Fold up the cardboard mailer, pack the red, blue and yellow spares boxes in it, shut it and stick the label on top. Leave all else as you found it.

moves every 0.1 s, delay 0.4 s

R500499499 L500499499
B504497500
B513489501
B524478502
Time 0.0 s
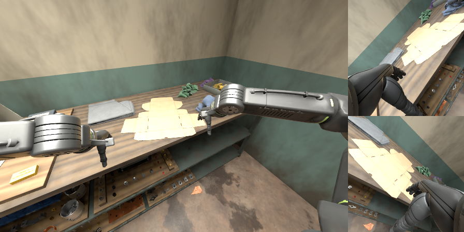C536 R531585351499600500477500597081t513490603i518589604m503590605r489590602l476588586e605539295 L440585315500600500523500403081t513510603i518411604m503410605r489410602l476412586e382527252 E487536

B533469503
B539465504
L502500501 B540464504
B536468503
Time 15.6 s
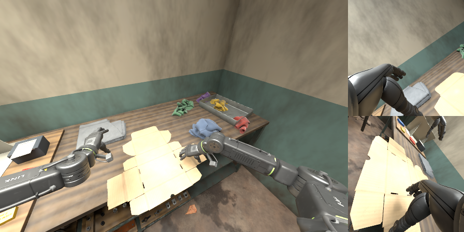C536 R519639343503599515402500519081t513489603i518589604m503590605r489590602l476588586e600593290 L421602342498582558532555423081t513511603i518411604m503410605r489410602l476412586e373563248 E487536

L497508501492490480500e501498503
L497508501493490480500e501497503
L497508501493490480500e501500502
L497508501493490480500
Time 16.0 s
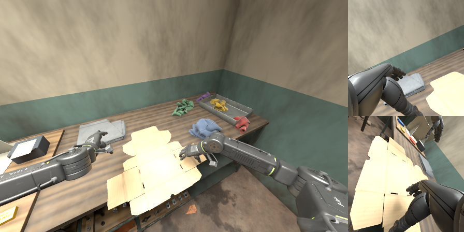C536 R519639343503599515402500519081t513489603i518589604m503590605r489590602l476588586e600593290 L421605342511586550553538424081t513511603i518411604m503410605r489410602l476412586e374564250 E487536

L497508501493490480500
L497509501493490480500
L497510501493491480500
L497510501494491480500
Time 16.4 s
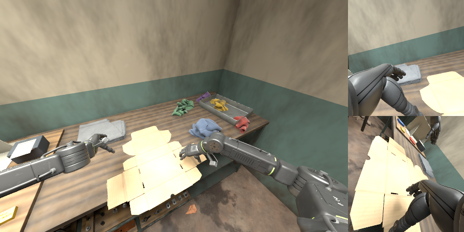C536 R519638343503599515402500519081t513489603i518589604m503590605r489590602l476588586e600593290 L420607342526585545568517429081t513511603i518411604m503410605r489410602l476412586e374563250 E487536

L496510502494491480500
L496510502494490480500
L496510502494490479500
L496511502494491479500
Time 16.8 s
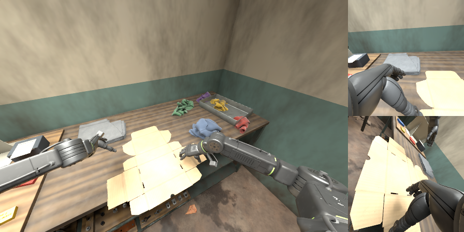C536 R519638343503599515402500519081t513489603i518589604m503590605r489590602l476588586e600593290 L420611343541581542577493437081t513511603i518411604m503410605r489410602l476412586e374564250 E487536

L496511502495491479500
L497511502495491480500
L497512502494490480500e501504501
L496512503494490480500e501503501
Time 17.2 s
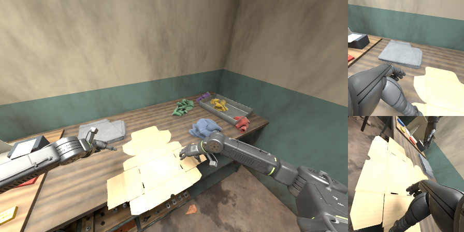C536 R519638343503599515402500519081t513489603i518589604m503590605r489590602l476588586e600593290 L419614344555572542579470447081t513511603i518411604m503410605r489410602l476412586e374566249 E487536

L496513503495491479500e501504501
L496513503495491479500
R500500498 L496513504495490480500
R498501494501498500500 L496513506496490480500
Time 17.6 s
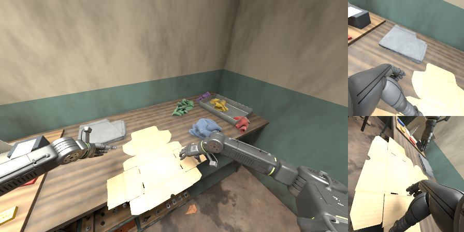C536 R519639343503599515402500519081t513489603i518589604m503590605r489590602l476588586e600593290 L418619345568558545573445460081t513511603i518411604m503410605r489410602l476412586e374568248 E487536

R495503488501496499500 L495514509496491479500
R492505480502492498500 L494513513498491479500
R489506474503490498500 L493513516499491479500
R487508468503488497500 L492513519499491478500
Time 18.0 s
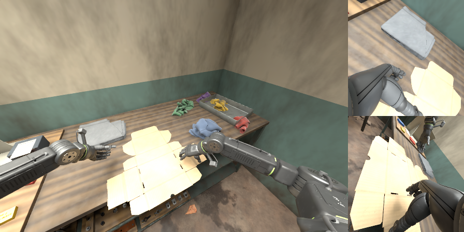C536 R519639343503599515402500519081t513489603i518589604m503590605r489590602l476588586e600593290 L417622347575545549563428470081t513511603i518411604m503410605r489410602l476412586e374569248 E487536

R485509464503487497500 L492513521500491478500
R483510461504485496500 L492513522501491478500
R483510461504484496500 L492513522501491478500
R483511460504484496500 L492513522501491478500
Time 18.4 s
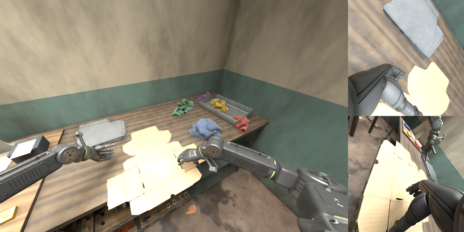C536 R516640336504598518401502510081t513489603i518589604m503590605r489590602l476588586e601594289 L415627352578527556545413478081t513511603i518411604m503410605r489410602l476412586e376574250 E487536

R484510462503486497500 L493513521501492480500
R489507473502490498500 L496509515501494486500
L498505507
hold
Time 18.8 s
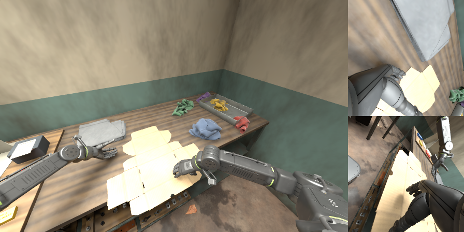C536 R511644324505597523400507493081t513489603i518589604m503590605r489590602l476588586e600597288 L412631360577506564523404482081t513511603i518411604m503410605r489410602l476412586e380582254 E487536

hold
hold
hold
hold
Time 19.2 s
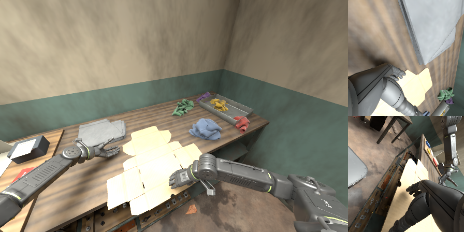C536 R507646315504596526402509482081t513489603i518589604m503590605r489590602l476588586e598600287 L410633365573494569509402482081t513511603i518411604m503410605r489410602l476412586e386590258 E487536

hold
L501498500
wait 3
R500504499
R501509499
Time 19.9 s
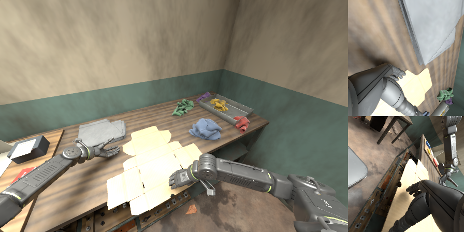C536 R507646315504597526402509482081t513489603i518589604m503590605r489590602l476588586e598600287 L410633365572494569509402482081t513511603i518411604m503410605r489410602l476412586e386590258 E487536

R501513499
R501514499
R501514499
R501513499 L503500500501500499500
R501509499 L511501504505500495500
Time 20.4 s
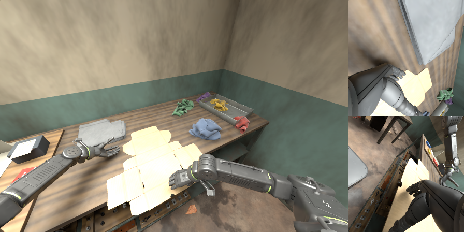C536 R507648315504597526402509482081t513489603i518589604m503590605r489590602l476588586e598600287 L411633365572494569509402482081t513511603i518411604m503410605r489410602l476412586e386590258 E487536

L521503508511500490500
L528505510514500486500
R500499499 L530505511515500485500
R498493500502500500500 L527505509514500486500
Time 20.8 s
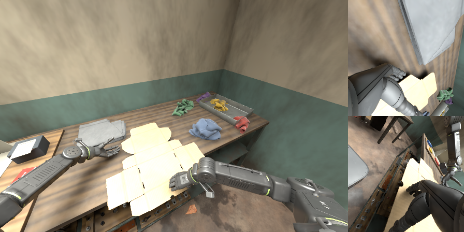C536 R507652315504597526402509482081t513489603i518589604m503590605r489590602l476588586e597601286 L411633366572493569509402482081t513511603i518411604m503410605r489410602l476412586e386590258 E487536

R496485503503500500500m501499500 L522504507512499488500
R488476511506498502500 L514503504
R480471522508495504500 L507501501504499496500
R473475534509491507500
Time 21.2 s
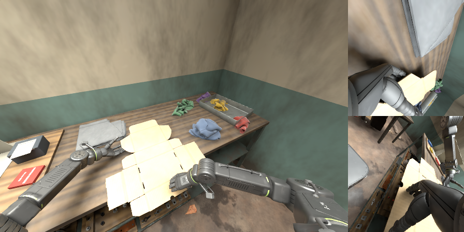C536 R507654315504597526402509482081t513489603i518589604m503590605r489590602l476588586e597602286 L420634370570471565493406466081t513511603i518411604m503410605r489410602l476412586e397602261 E487536

R471483541510488509500m499500500
R472492540513488508500
R475497535517489507500
R480501528520490506500
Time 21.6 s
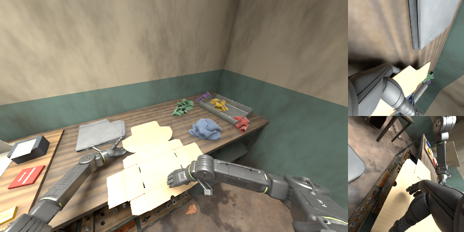C536 R502646320500595532402508479081t513490603i518589604m504589605r489590602l476588586e593601290 L424635371567460563486410458081t513511603i518411604m503410605r489410602l476412586e402606262 E487536

R483503523521491505500
R485505520521492505500
R487507518520492506500
R491513513515494507500
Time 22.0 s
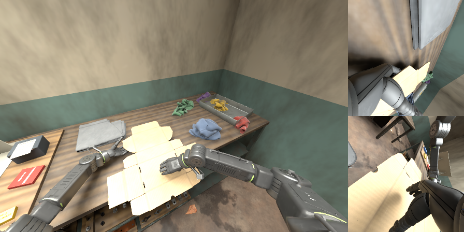C536 R494643333488589543405503468081t513490603i518589604m503589605r489590602l476588586e588602294 L424635371566460563485410458081t513511603i518411604m503410605r489410602l476412586e402606262 E487536

R495518507508496508500
R499522503502498509500
R501522501498500509500
R502516500
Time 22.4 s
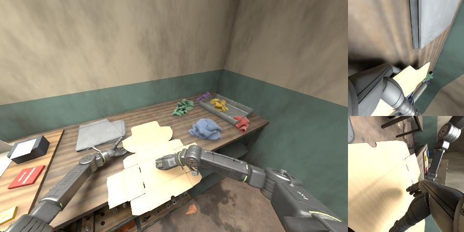C536 R488644341478576561409506459081t513490603i518589604m503589605r489590602l476588586e585604295 L424635371566460563485410458081t513511603i518411604m503410605r489410602l476412586e402606262 E487536

R501510500499501503500
hold
R500505500499500500500
Rt506500501
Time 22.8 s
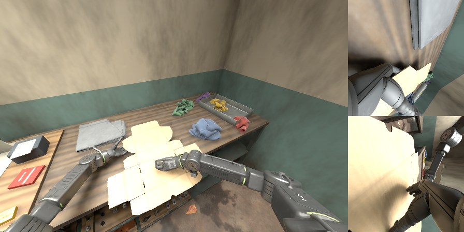C536 R486650344468570564410499456081t513490603i516590604m503589605r489590602l476588586e585606294 L424635371566460563485410458081t513511603i518410604m503410605r489410602l476412586e402606262 E487536

Ri504499501 Lm500502500
Rt508501501
R501505500i505499501 L503496497503502502500
Rt509501501 L508491493509505505500
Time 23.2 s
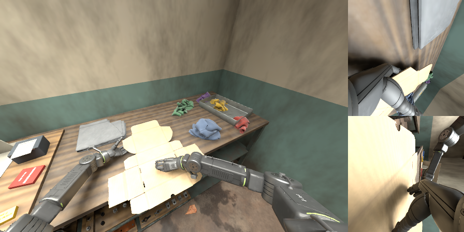C536 R486652344466569564410496457081t508489603i515590604m503589605r489590602l476588586e585606294 L424635371566460563486411458081t513511603i518411604m503409605r489410602l476412586e402606263 E487536

Rt510501501i505499501 L512487488515508508500m500502501
Ri506498501 L515486485518510509500
Rt511502501 L515486483519510510500
Rt511502501i507498501 L515486482519510509500
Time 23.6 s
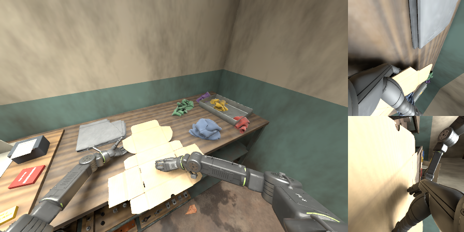C536 R486651344466569564410495457081t509489603i515590604m503589605r489590602l476588586e585606294 L425634371569459560487412455081t513511603i518411604m504410605r490410602l476412586e402607262 E487536

Rt512502501 L514487481519510508500
Ri507498501 L514488480520510508500
Rt512503501 L514489480520510508500m499503500
Rt513503501 L514490480520509508500i500502500r500501500
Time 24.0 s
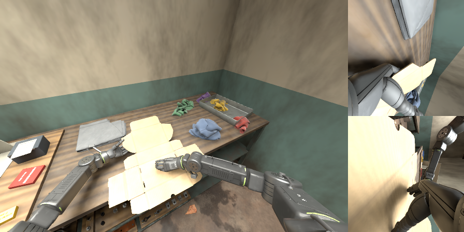C536 R486651344466569564410496457081t510489603i516589604m503589605r489590602l476588586e585606294 L430629365579457543491422438081t513511603i518410604m504409605r490409602l476412586e402609259 E487536

Ri507497501 L515492479520508509500i500502501m499504501
R501507499t513503501 L515494478520507510500
L516495478520505511500e499506487
Rt514503501 L515496477520504511500r500501501e497505485
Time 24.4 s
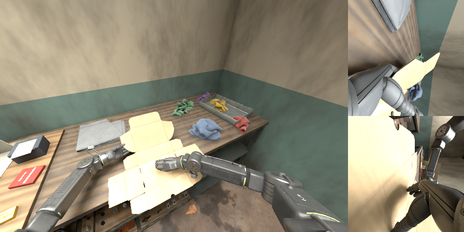C536 R486651344466569564410495457081t511489603i517590604m503589605r489590602l476588586e585606294 L434626358587457526490435425081t513511603i518410604m504409605r490409602l476412586e402611257 E487536

Rt514504501 L514495478519503512500i499502500e497505485
L513496480519504513500r499500500e498505487
Rt515504501 L511497482518504514500i499501500m499504500r500500499e498503490
Ri507496501 L509498485518505514500e498501495
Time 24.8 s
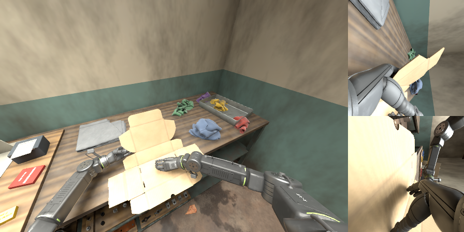C536 R486651344466569564410495457081t511489603i517590604m503589605r489590602l476588586e585606294 L440624350594466509492456411081t513511603i518411604m503410605r490410602l476412586e402614251 E487536

L508500487517506514500
Rt515505501i507495502 L507501489517506514500
L506502490517507514500r500500501
L506503490517506514500m499502501
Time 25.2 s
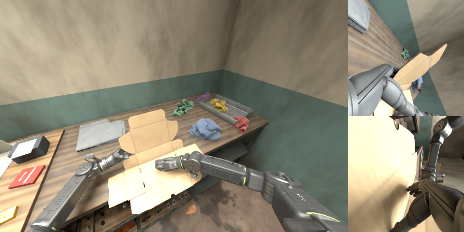C536 R486651344466569564410495457081t511489603i518590604m503589605r489590602l476588586e585606294 L444623344598479500494473404081t513511603i517411604m503411605r489410602l476412586e401615248 E487536

L506505491517506515500m500502501
Rt514506501 L505506492517506515500i500502500
Rt513506501 L505506492517506515500i500503501
L505506492517506515500i500505501m500501500
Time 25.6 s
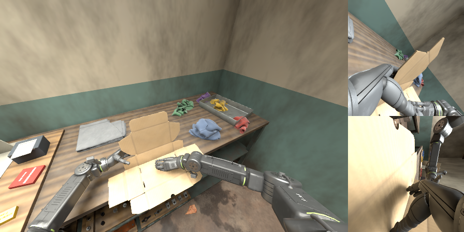C536 R486651345466569564410496457081t512489603i518590604m503589605r489590602l476588586e585606294 L446624340600496491491492401081t513511603i517411604m503411605r490410602l476412586e401615247 E487536

Rt512507502i506495502 L505507492517505515500i500508503
Rt510508502 L504507492517505515500i500509503
Rt509508502 L504508491517505516500i499509502m500498499
Rt509508502i506494502 L504508490516505516500
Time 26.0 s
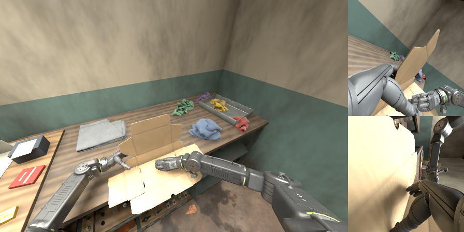C536 R486651344466569564410496457081t512488603i518590604m503589605r489590602l476588586e585606294 L447627337598516486484510402081t513511603i518411604m503412606r490410602l476412586e401615247 E487536

Rt508509502 L503508490515504517500m500498500e492496493
Rt507509502 L503508490514504518500i500506501e490494493
L503508490513505519500i500506502e488493494
Rt508507501 L503508490511505520500i500507502
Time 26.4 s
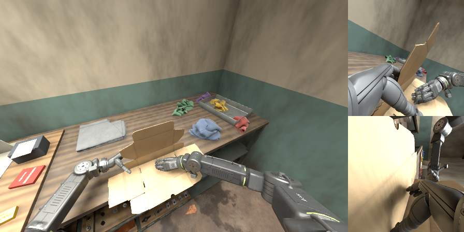C536 R486651344466569564410495457081t511489603i518590604m503589605r489590602l476588586e585606294 L448630334592537486476526407081t513511603i518416606m503411605r490410602l476412586e400615246 E487536

Rt508504500 L503507490509505520500
Rt508502500i506492502 L503507491508505521500i500503500
Rt507500500i506492503 L503508491507505522500i500502500
Rt507502500 L503508491506505522500i499501500
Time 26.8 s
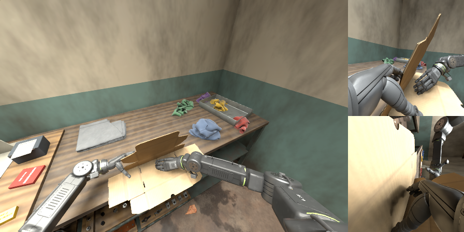C536 R486651345466569564410495457081t509492603i518591604m503589605r489590602l476588586e585606294 L449634331581558490465535413081t513511603i517418606m503410605r490410602l476412586e397613243 E487536

Ri506492503 L502506493505504518500i499501500
L501504496503503511500
L500499499498501503500
Ri506492502 L498491503492500496500
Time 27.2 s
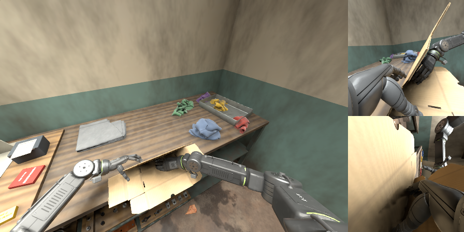C536 R486651344465569564410494457081t509492602i518590604m503589605r489590602l476588586e585606294 L449637328564577492452532419081t513511603i518419606m503410605r490410602l476412586e393610242 E487536

L495484507487499491500
Rt508502501 L492481511484497489500
Ri506493502 L485482518485494490500i501503501
L477487526488491492500
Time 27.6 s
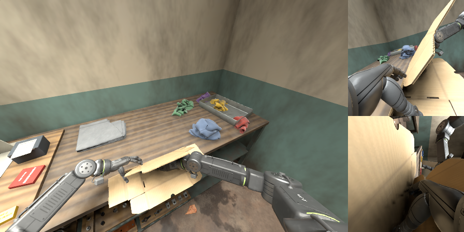C536 R486651344466569564410494457081t509492602i518590604m503589605r489590602l476588586e585606294 L449638327554584492446527420081t513511603i517417606m503410605r490410602l476412586e390607242 E487536

L468492533492488496500
L461496536496487499500i501503501
Ri506495502 L454498530499487502500i501502500
Rt509502501 L449500518501488505500i501500500
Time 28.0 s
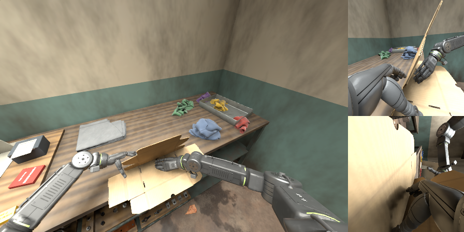C536 R486651344465569564410494457081t509491602i517588605m503589605r489590602l476588586e585606294 L446632331564574481452519414081t513511603i517419606m503410605r490410602l476412586e391606247 E487536

L446501503503490509500i500494499e484486489
L445502490505493513500i500491498
Ri507495502 L455502485504496512500i500492498
L473502489503498508500
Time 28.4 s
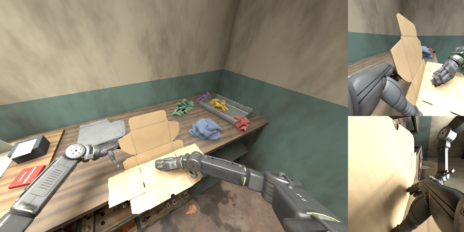C536 R486651344465569564410494457081t509492602i518588605m503589605r489590602l476588586e585606294 L432630342568572486465515407081t513511603i518421607m503410605r490410602l476412586e392603253 E487536

hold
hold
Rt509501501
hold
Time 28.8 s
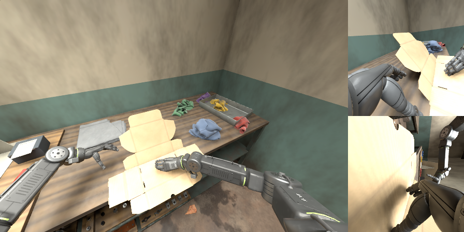C536 R486651344465569564410494457081t509492602i518589604m503589605r489590602l476588586e585606294 L415631340559581495471515406081t513511603i518413605m503410605r490410602l476412586e386599248 E487536

Rt510501501
hold
L501501500
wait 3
Ri507495501
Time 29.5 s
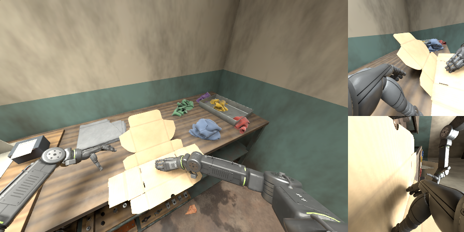C536 R486651344465569564410495457081t509492603i518589604m503589605r489590602l476588586e585606294 L413632339557582496471516406081t513511603i518411604m503410605r490410602l476412586e385599246 E487536

R501507499499500498500 L501500498
R501507500493500495500 L508500486498500503500
R500507502486500491500 L515501472496501505500
R500506503481501489500 L522501462495501507500
R500507503479501488500i506495502 L526502459495501507500
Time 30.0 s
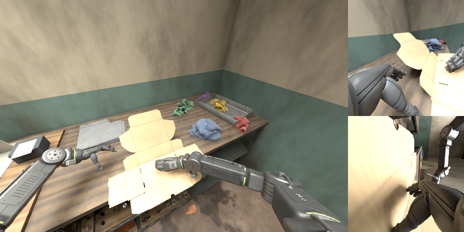C536 R486651344465569564410495457081t510492603i518589604m503589605r489590602l476588586e585606294 L414632339558582496471516406081t513511603i518411604m503410605r490410602l476412586e385599246 E487536

R500507503479500487500 L529503459496501507500
R500507503478500487500 L532505460497502506500
R500508503478500488500 L536506460498502506500
R500508503478501488500 L539507460499502506500
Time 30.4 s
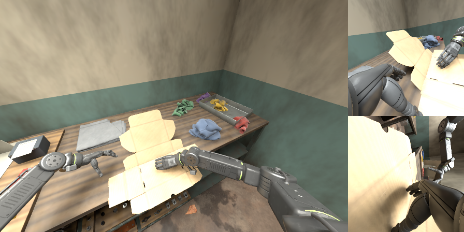C536 R486651345472582551409495458081t509492603i519589604m503589605r489590602l476588586e581603299 L419632328551585492470509405081t513511603i518411604m503410605r490410602l476412586e381596237 E487536

R500508503479501488500 L544508460500502506500
R501509502479500489500i503495501 L549511461502502506500
R501509501481500490500 L554513464505503506500
R502509501484500492500i502495501 L557515467509504506500
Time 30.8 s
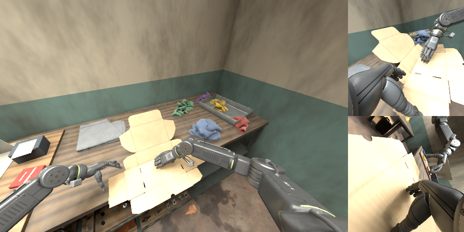C536 R485651346483593532409497459081t510492603i519589604m503589605r489590602l476588586e576601304 L429634316545589489468505405081t513511603i518411604m503410605r490410602l476412586e378593230 E487536

R502509500488500494500i501494502 L558516473514506506500
R502509499492501495500i500493502m501500501 L558517478517508506500
R503509499495501496500i498493502 L554517486520508504500
R503509498m501500502 L549515493521508502500
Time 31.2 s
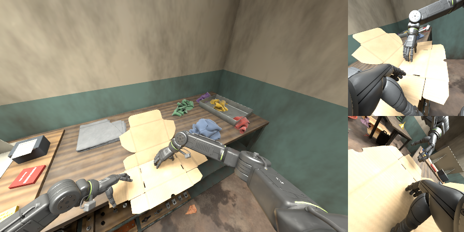C536 R485651346494599510408499460081t510491603i521588604m503589604r489590602l476588586e567599310 L445639303538592491466505406081t513511603i518411604m503410605r490410602l476412586e378594224 E487536

Ri497494501 L541514497521508498500
R502509498499500498500i498495501 L536512499521508496500
Rt504502500i498495501 L534511501521508496500
Rt503502500i498495501m502499502 L536511504520508499500
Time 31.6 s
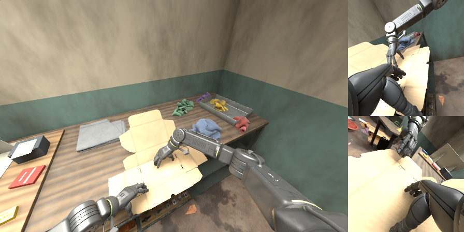C536 R485651346498600501408498460081t513491603i522585605m503590604r489590602l476588586e562598311 L464645297532595507457521412081t513511603i518411604m503410605r490410602l476412586e386606221 E487536

Ri497495501 L539511511518507505500
L539511517515506511500
Rt502502501i497496501 L529506517514505515500
Rt501502500i498497500 L517500512513504516500
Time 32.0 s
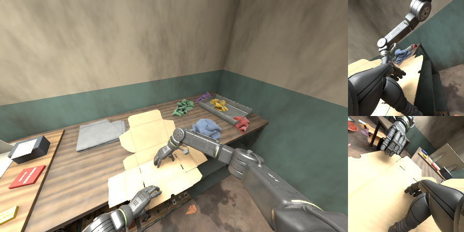C536 R485651347497600500408498460081t515491603i520582606m503590605r489590602l476588586e562598311 L477649298536589527450543425081t513511603i518411604m503410605r490410602l476412586e395615217 E487536

Ri498498500m502499501 L506489507515504514500
L500478505517504510500
Ri499499500m503499501 L496468507516501505500
Rm503498501 L492463511514497500500
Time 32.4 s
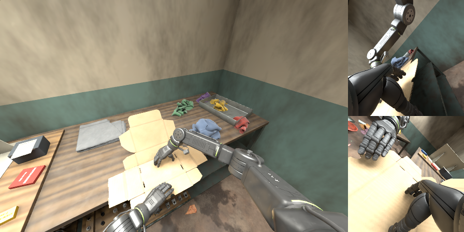C536 R484651346497600500408497461081t515491603i517581606m503590605r489590602l476588586e561598311 L488651304526587542438549438081t513511603i518411604m503410605r490410602l476412586e407624221 E487536

L488463518509492498500t494498501
L486466524504487497500t491496501e511507504
L485473528499483497500t490494502
Ri500498501 L483481530496480497500t489493502
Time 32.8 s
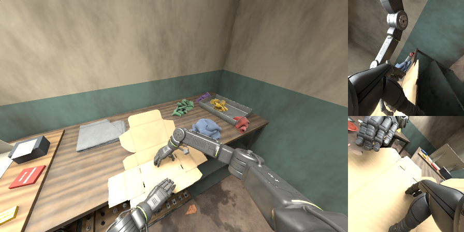C536 R485651347497600500408498461081t515492602i517581606m503591605r489590602l476588586e561598312 L488644306520581556432552448081t519513602i518411604m503410605r490410602l476412586e408624221 E487536

Rm504497502 L481489534494480495500t489492502
L478495537494481492500t491493501
Rt501502501i500498500 L476500539495481492500t492494501
R501510497i500499500 L476505538498481493500
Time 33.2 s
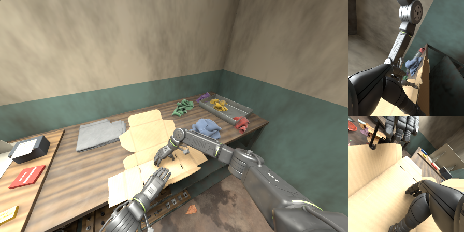C536 R485651347497600500408498461081t514492602i517581606m503591605r489590602l476588586e561598312 L483632315511578561445556438081t515513602i518411604m503410605r490410602l476412586e414628222 E487536

Rm504496502 L477510533500481495500t495495501
Rt500503500m504496501 L479514526501483495500
Ri500501500 L481515517499488491500
L483514511497493487500t496495501
